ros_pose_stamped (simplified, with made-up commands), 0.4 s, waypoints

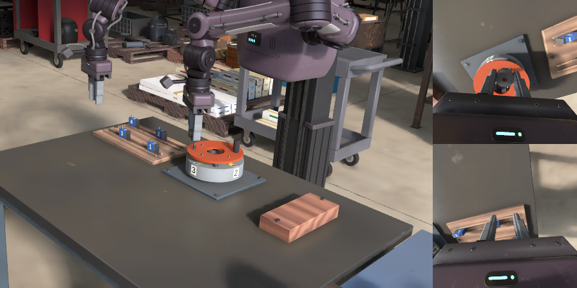R 540 -274 142, 0 0 -100, -7 -100 0, 32. L 443 83 131, 1 1 -100, -38 -93 -1, 32. Base. Camera 1352 1205 660, -62 -70 -36, -77 64 8
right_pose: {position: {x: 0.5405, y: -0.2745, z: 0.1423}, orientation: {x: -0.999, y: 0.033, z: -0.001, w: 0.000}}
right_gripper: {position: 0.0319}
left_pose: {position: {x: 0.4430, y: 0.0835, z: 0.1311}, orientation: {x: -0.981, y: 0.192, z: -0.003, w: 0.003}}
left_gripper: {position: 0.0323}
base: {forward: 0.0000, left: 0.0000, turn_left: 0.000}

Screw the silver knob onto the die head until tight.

right_pose: {position: {x: 0.5406, y: -0.2744, z: 0.1422}, orientation: {x: -0.999, y: 0.033, z: -0.001, w: 0.000}}
left_pose: {position: {x: 0.4317, y: 0.0738, z: 0.1222}, orientation: {x: -0.993, y: 0.119, z: 0.001, w: -0.001}}
left_gripper: {position: 0.0010}
base: {forward: -0.0001, left: 0.0000, turn_left: 0.000}
